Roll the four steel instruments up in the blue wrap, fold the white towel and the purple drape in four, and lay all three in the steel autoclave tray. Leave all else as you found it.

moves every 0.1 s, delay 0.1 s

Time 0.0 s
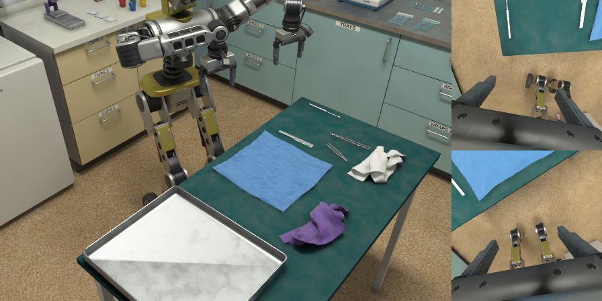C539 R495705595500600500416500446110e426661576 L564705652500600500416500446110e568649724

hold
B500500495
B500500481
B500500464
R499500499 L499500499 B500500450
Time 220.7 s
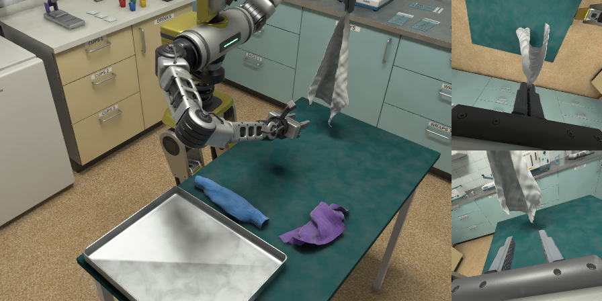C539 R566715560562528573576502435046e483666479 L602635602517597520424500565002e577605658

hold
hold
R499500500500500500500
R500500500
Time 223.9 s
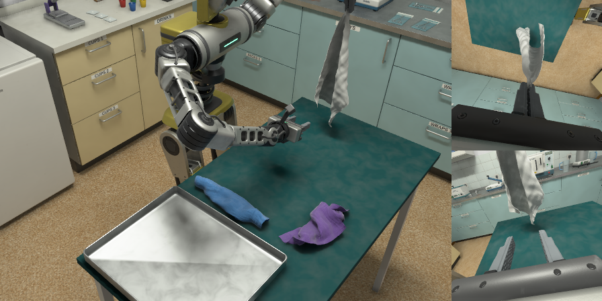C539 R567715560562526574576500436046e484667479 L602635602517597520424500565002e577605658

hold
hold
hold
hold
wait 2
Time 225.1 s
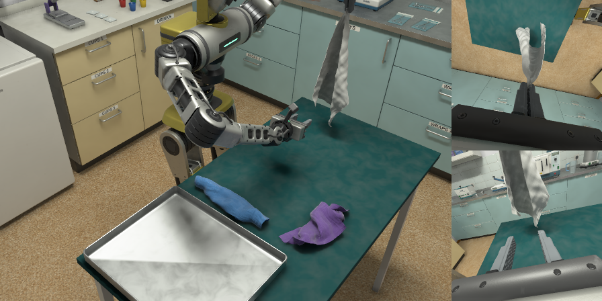C539 R570715566555522580583500443043e495665483 L602635602517597520424500565002e577605658

R514498526504488498500
R514498526504488499500
R514499525503488499500
R513500524503489498500
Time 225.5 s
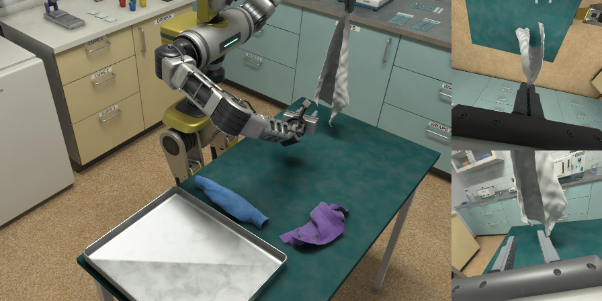C539 R576715577541517589591501458040e507663491 L602635602517597520424500565002e577605658

R510501522502493498500
R508501521501498500497
R507502520500500500497
R506503519
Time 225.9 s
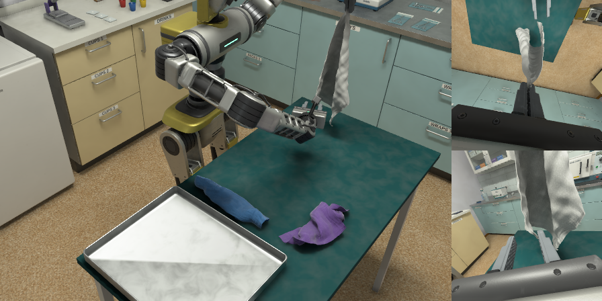C539 R581715588531514594595500469037e518666502 L602635602517597520424500565002e577605658

R507503519
R506502518
R503501511
hold
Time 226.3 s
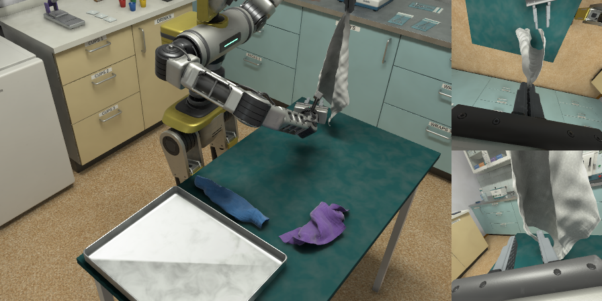C539 R584716596531514594595500469037e521668506 L602635602517597520424500565002e577605658

hold
hold
hold
hold
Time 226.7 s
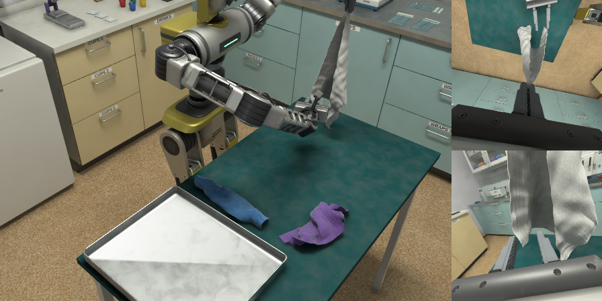C539 R584716596531514594595500468037e521668506 L602635602517597520424500565002e577605658

hold
hold
hold
hold
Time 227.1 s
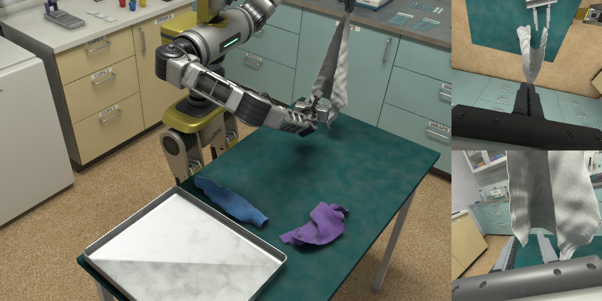C539 R584716596531514594595500468037e521668506 L602635602517597520424500565002e577605658

hold
hold
hold
hold
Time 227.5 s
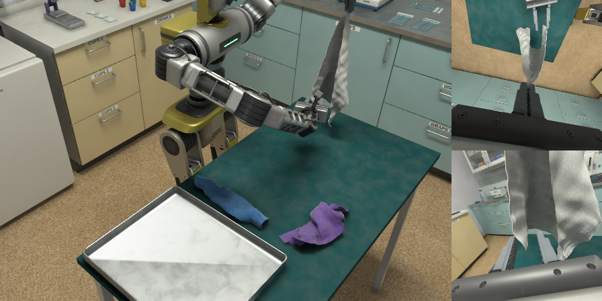C539 R584716596531514594595500468037e521668506 L602635602517597520424500565002e577605658

hold
hold
hold
hold
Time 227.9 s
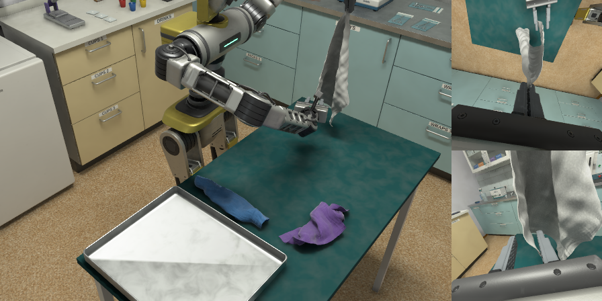C539 R584716596531514594595500468037e521668506 L602635602517597520424500565002e577605658

hold
hold
hold
hold
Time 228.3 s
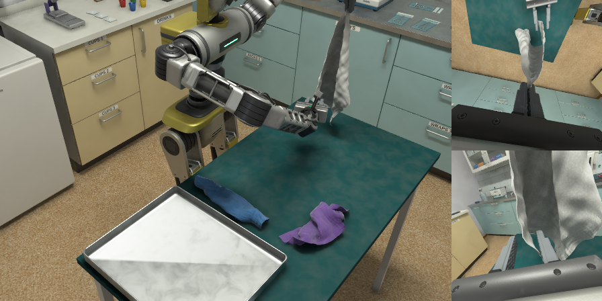C539 R584716596531514594595500468037e521668506 L602635602517597520424500565002e577605658

hold
hold
hold
hold
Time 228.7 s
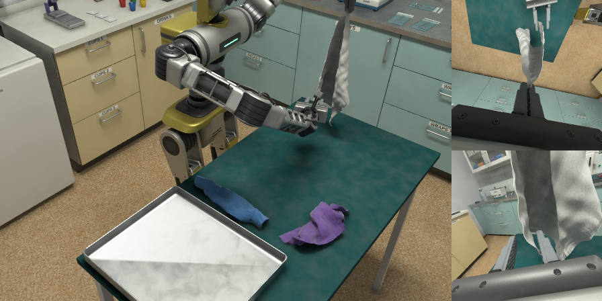C539 R584716596531514594595500468037e521668506 L602635602517597520424500565002e577605658

hold
hold
hold
hold
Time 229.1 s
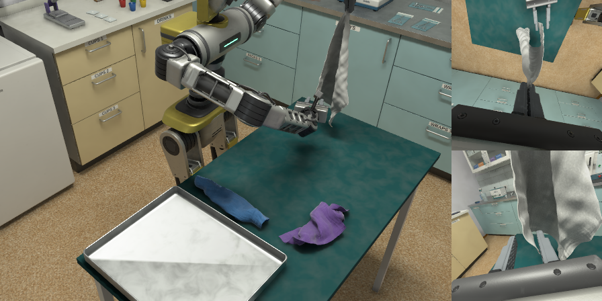C539 R584716596531514594595500468037e521668506 L602635602517597520424500565002e577605658

hold
hold
hold
hold
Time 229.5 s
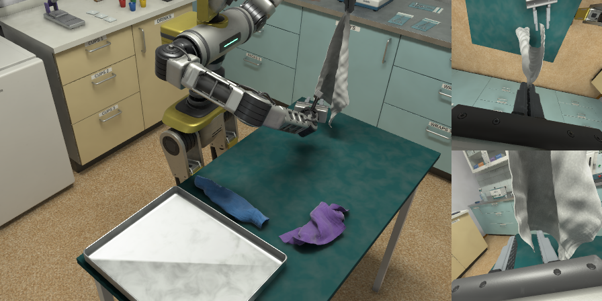C539 R584716596531514594595500468037e521668506 L602635602517597520424500565002e577605658

hold
hold
hold
hold
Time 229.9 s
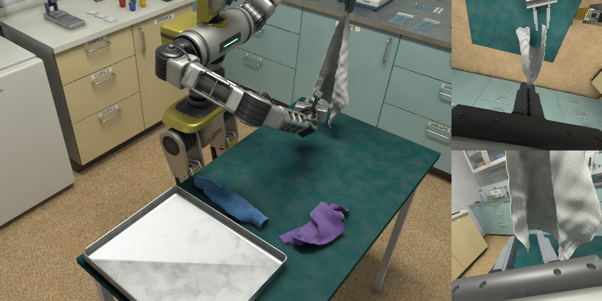C539 R584716596531514594595500468037e521668506 L602635602517597520424500565002e577605658

hold
R500500500500500500494
hold
R499501501500500500494
hold
R498500501500500500494
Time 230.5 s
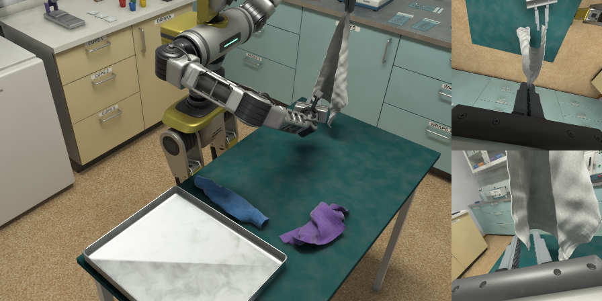C539 R584716596531514594595500468025e520669506 L602635602517597520424500565002e577605658

hold
R499500500500500501494
hold
R500500500500500500496
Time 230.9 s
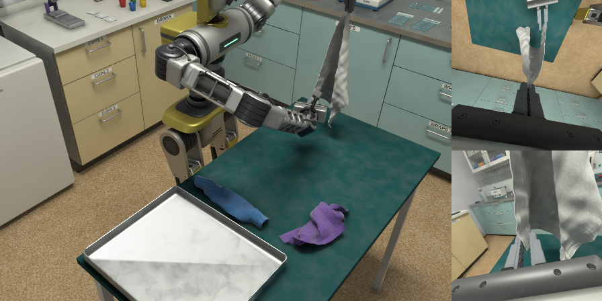C539 R583716596531514594595500468013e520668506 L602635602517597520424500565002e577605658

hold
R500500500500500500497
hold
R500500500500500500497
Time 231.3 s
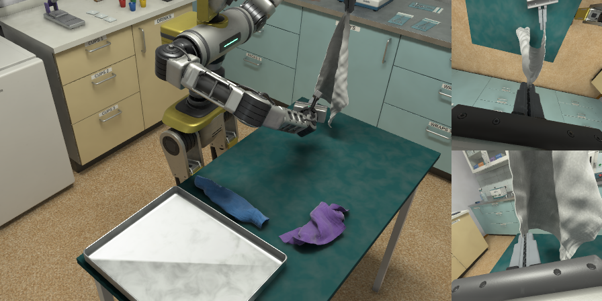C539 R583716596531514594595500468002e520669506 L602635602517597520424500565002e577605658

hold
hold
R494493494495503502504 L500506505498500501500
R488485488491507505500 L500512510497500502500
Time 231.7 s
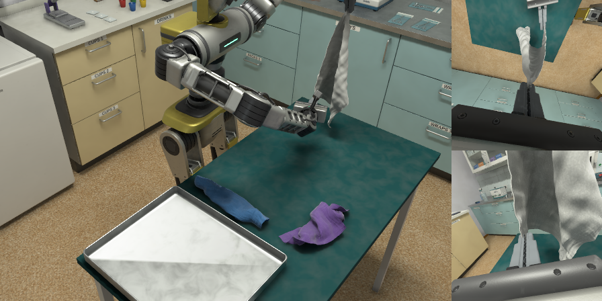C539 R583716596532515594595501468002e519666504 L602635602517597520424500565002e578606659

R486482486489508506500 L500513513497500502500
R486482486489508506500 L500513512497500502500
R487483486490508506500 L500513512497500503500
R487483487490508505500 L500513512498500503500
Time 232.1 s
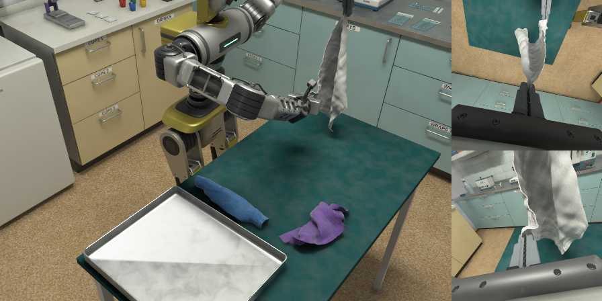C539 R577708590541533585590503456002e512652495 L602641608513598515424501565002e579612667

R487482487489507505500 L501513512498499502500
R487482486489507506500 L501513512497499502500
R487483486490508506500 L500513512497500503500
R486484487490508506500 L500513512497500503500
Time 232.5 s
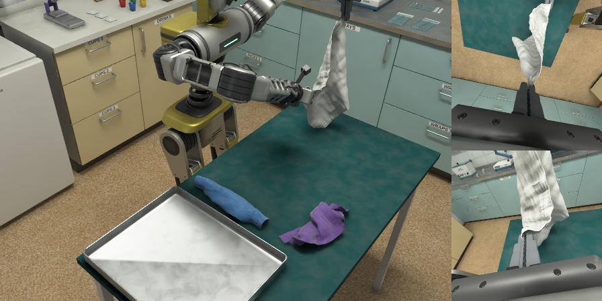C539 R571700584547550573584502445002e506635493 L603647613509599511424500564002e580618674

R486484487489508506500 L500513511497500502500
R487485489489507506500 L500513511497500502500
R488487492490504507500 L500513510498500502500e497511513
R490488494490501508500 L500512509498500502500
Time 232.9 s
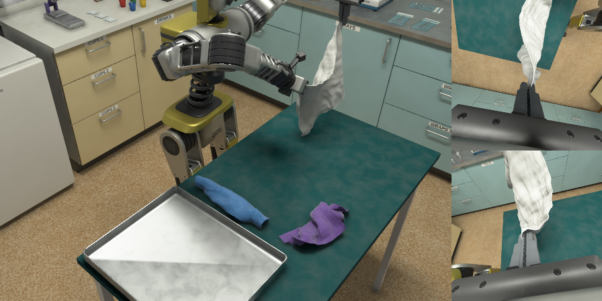C539 R565693578549565558577500436002e501611504 L603653618506600506424500564002e579624680

R490488494489500508500 L499512509498500502500
R490488493488500508500e479449590 L499514510498500502500
R490488493488500509500e478469579 L499514509498500502500
R490489493489500510500e479483566 L499514508497500502500
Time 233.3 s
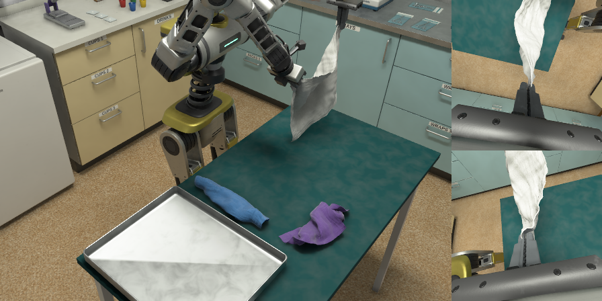C539 R560688576540579546577499436002e492588541 L602659622503600503424500565002e579630685

R489489493489500510500e481492552 L499514508
R488489494489500510500e484495527 L499514509498500501500
R488489494489500510500e488495502 L499514509498500502500
R489489494489500509500e492496490 L499514508498500502500
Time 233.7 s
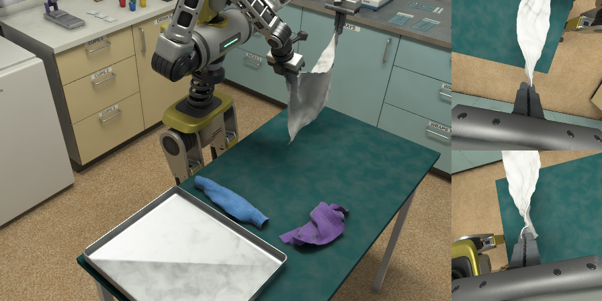C539 R555684573528590533577500436002e487586555 L602665626501600500424501564002e578636688

R489489494488501509500e494497491 L499514508498500502500
R489489494488501509500e496498495 L499515509498500502500
R489489493488500509500e498499498 L499515510498500502500
R489489493489500510500e500500501 L500514509498500502500
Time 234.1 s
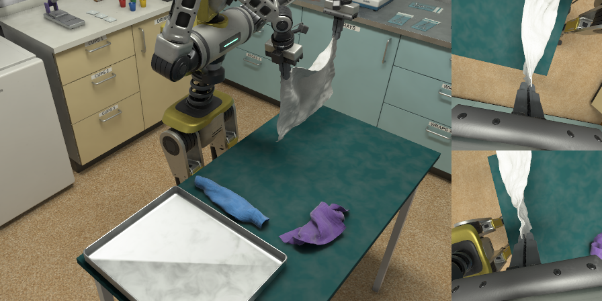C539 R550678570513598514576499435002e483584552 L601672630497600496424500565002e575645694

R493493495492500507500e501501502 L500509506
R497498498e501501501
R499500500 L500500500500500500500
L500500500
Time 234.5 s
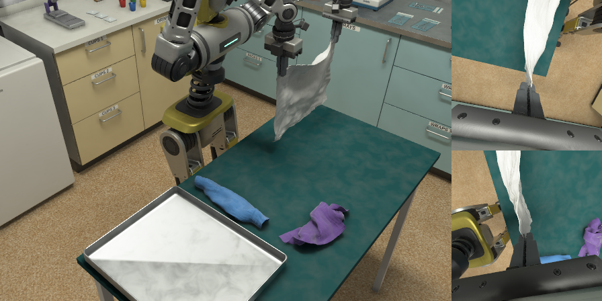C539 R547675568505600505577500436002e483584552 L602675632496600495424500565002e574648695

hold
hold
hold
hold
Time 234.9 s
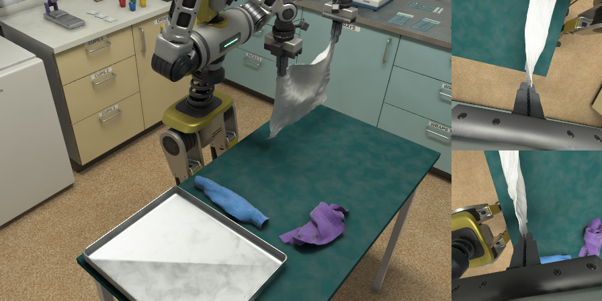C539 R547675569505600505577500436002e483584552 L602676632496600495424500565002e574648695

hold
hold
hold
hold
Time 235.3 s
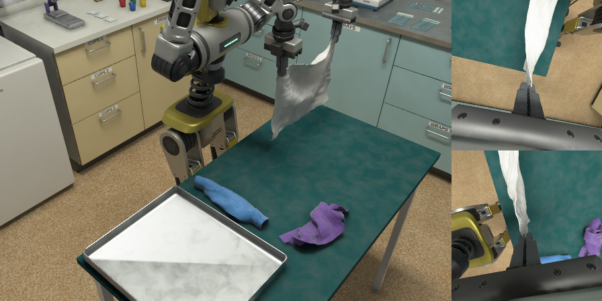C539 R547675569505600505577500436002e483584552 L602676632496600495424500564002e574648695

hold
hold
hold
hold
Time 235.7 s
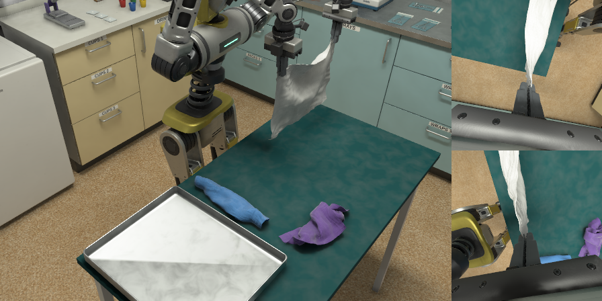C539 R547675569505600505577500436002e483584552 L602676632496600495424500564002e574648695

hold
hold
R497512498e506501490 L498512500
R493524496500499500500e511503482 L496524501
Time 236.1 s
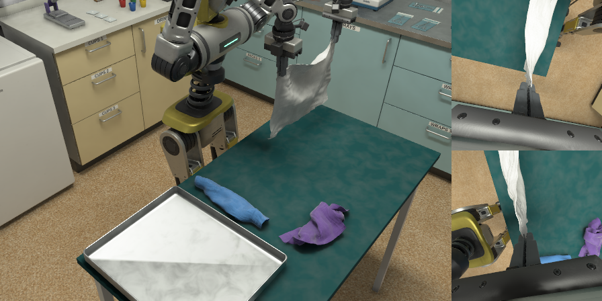C539 R547676568505600505577499436002e485585550 L601676632496600495424500565002e574649695

R494527495500498500500e514505482 L497528500
R497525495500498500500e515507484 L500526498499501500500
R501524494500498500500e517509486 L503524496
R505523492500497500500 L506523494
